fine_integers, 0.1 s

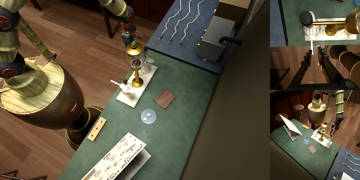R 381 480 1033, 2 0 -100, -8 -100 0, 22. Base. Camera 727 -133 1862, -23 39 -89, 92 40 -6
38051,47974,103298,31365,-1307,359,2224,0,0,0

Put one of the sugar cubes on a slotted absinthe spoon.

34565,44261,105115,31299,-1067,1612,3519,2,1,0
